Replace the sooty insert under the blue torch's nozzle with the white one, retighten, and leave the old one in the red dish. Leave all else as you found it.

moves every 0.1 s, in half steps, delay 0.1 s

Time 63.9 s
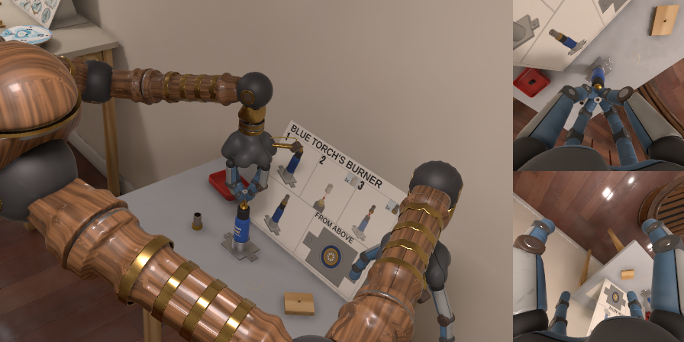C535 R584710449500600500439500579195t500390679i609500679m500609679r391500679e527650361 L513730557500600500568500427008t500512679i514500679m500484680r486500680e415679590

L497506501
L496510499
L496510499
L496508501
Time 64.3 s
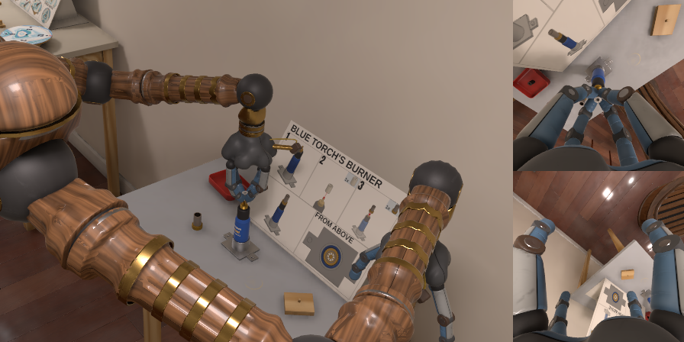C535 R584710449500600500439500579195t500390679i609500679m500609679r391500679e527650361 L513732557500600500568500427008t500512679i514500679m500484680r486500680e415680590

L496508501
L496508501
L497508501
L497506501
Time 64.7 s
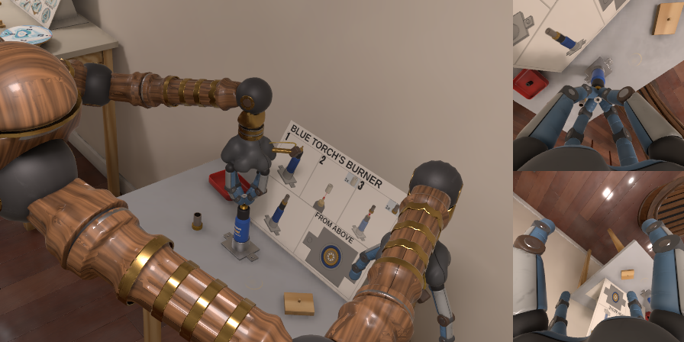C535 R584710449500600500439500579195t500390679i609500679m500609679r391500679e527650361 L513734558500600500568500427008t500512679i514500679m500484680r486500680e415680590

L498504499t500492496i490501495m499514493r512499493
L496502499t500497499i497501499m500505498r504500498
L496502499t500501500i501500500m500499500r499500500
Lm500499500r499500500
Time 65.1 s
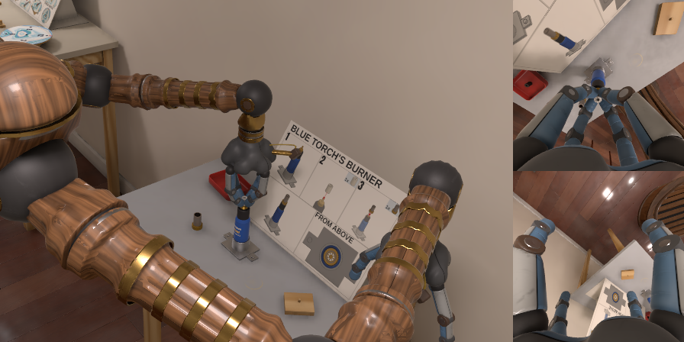C535 R584710449500600500439500579195t500390679i609500679m500609679r391500679e527650361 L513735557500600500568500427010t500513680i515500679m500484681r485500680e415681589

Lt500501499i502500499m500498499r498500499
Lt500502499i502500499m500498499r498500499
Lt500507499i506500499m500495499r495500499
Li506500501r495500500
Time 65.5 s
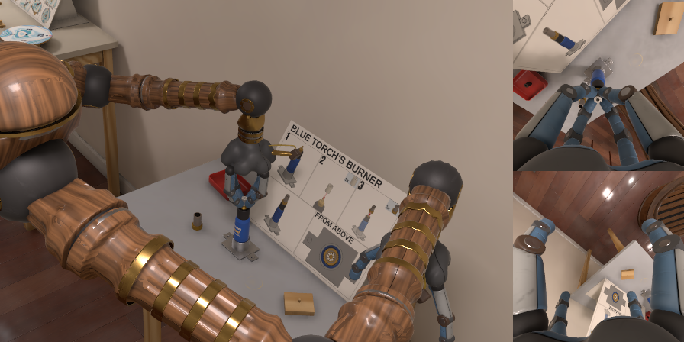C535 R584710449500600500439500579195t500390679i609500679m500609679r391500679e527650361 L513735557500600500568500427013t500515679i517500678m500482680r483500679e415681589

Li503500501m500498500r497500500
L497496501t500501500
L497488501
L496478501
